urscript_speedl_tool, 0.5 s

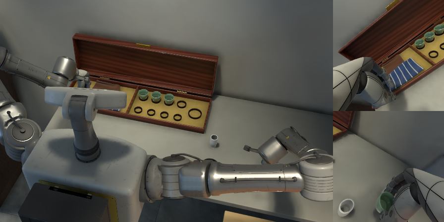R 417 1267 947, 0 100 0, 51 0 86, 40, tips 14 21 134, 26 77 136, 7 77 135, -11 46 60. L -340 1220 1286, -2 100 -9, -23 -9 -97, 9, tips 17 -38 135, 24 -63 135, 6 -63 136, -11 -64 132. Base. Camera 1382, 1 72 70, 100 -2 0

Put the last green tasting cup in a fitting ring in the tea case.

speedl(in_tool([0.128, 0.055, 0.000, -0.01, 0.01, -0.10]), a=5) # right
rq_move(193) # right
set_thumb([-0.002, -0.001, 0.000]) # right
set_index([0.000, 0.000, 0.000]) # right
set_middle([0.000, 0.000, 0.000]) # right
set_ring([0.000, 0.000, 0.000]) # right
speedl(in_tool([-0.001, 0.000, 0.000, 0.00, 0.00, 0.00]), a=5) # left
rq_move(233) # left
set_thumb([0.000, 0.000, 0.000]) # left
set_index([0.000, 0.000, 0.000]) # left
set_middle([0.000, 0.000, 0.000]) # left
set_ring([0.000, 0.000, 0.000]) # left
set_base([0.000, 0.000, 0.000])
